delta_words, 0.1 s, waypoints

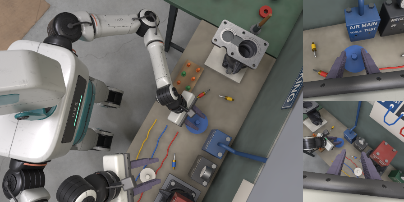R 5 727 -111, 60 80 6, 10 0 -99, 46. L 194 1072 38, 56 76 -33, -52 0 -86, 46. Base. Camera 1135, 0 99 12, 100 0 0

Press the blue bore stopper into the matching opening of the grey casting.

R down 1 away 1 ccw 1 L down 23 tipaway 0 B500500500
